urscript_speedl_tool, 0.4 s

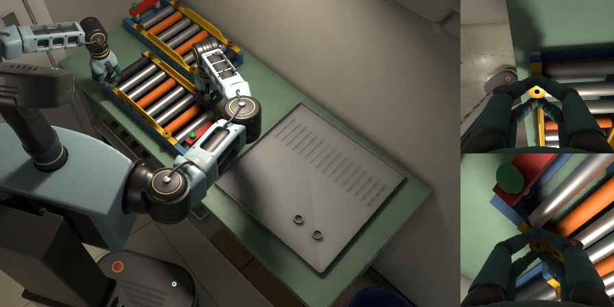R -63 1184 938, 0 100 0, -100 0 -2, 0, tips 19 -5 131, 19 6 131, -19 7 130, -19 -5 129. L -397 1183 1012, 0 100 0, 75 0 66, 0, tips 19 1 129, 19 -4 130, -19 -2 130, -19 3 129. Base. Camera 1264, 0 85 53, 100 0 0

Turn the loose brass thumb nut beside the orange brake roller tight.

speedl(in_tool([0.001, -0.001, 0.000, 0.00, -0.01, 2.19]), a=5) # right
rq_move(255) # right
set_thumb([0.000, 0.000, 0.000]) # right
set_index([0.000, 0.000, 0.000]) # right
set_middle([0.000, 0.000, 0.000]) # right
set_ring([0.000, 0.000, 0.000]) # right
speedl(in_tool([0.000, 0.000, 0.000, 0.01, 0.00, 2.14]), a=5) # left
rq_move(255) # left
set_thumb([0.000, 0.000, 0.000]) # left
set_index([0.000, 0.000, 0.000]) # left
set_middle([0.000, 0.003, -0.002]) # left
set_ring([0.000, 0.000, 0.000]) # left
set_base([0.000, 0.000, 0.000])
